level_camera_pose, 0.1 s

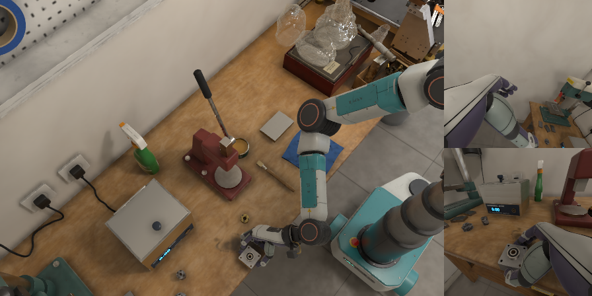R 38 1118 228, -45 74 -50, -74 -1 67, 48, tips 15 14 122, 24 76 123, 7 78 123, -9 31 77, -18 32 70. L 283 568 -60, -76 55 34, 41 0 91, 93, tips 15 10 122, 21 -103 119, 4 -105 123, -13 -106 119, -28 -101 98. Camera 1136, -4 88 47, 100 4 0
R509779307455574450426499567048t500500500i500500500m500500500r500500500l500500500 L571642235424555534541500591093t500500500i500500500m500500500r500500500l500500500

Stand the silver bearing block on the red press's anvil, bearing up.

R510780307455574450426500567029t502530491i499485497m499484495r500499497l502499497
